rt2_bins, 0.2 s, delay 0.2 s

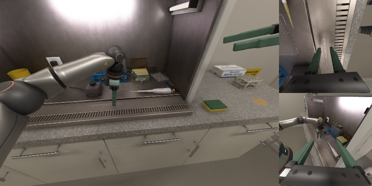R 385 -293 300, 45 84 -31, 89 -46 3, 80. L 506 79 19, -1 17 -99, -100 -4 0, 30. Camera 126 -9 346, 79 -9 -60, -11 -99 0

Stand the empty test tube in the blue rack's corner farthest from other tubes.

0 128 128 128 128 128 128 0 128 128 128 129 128 128 158
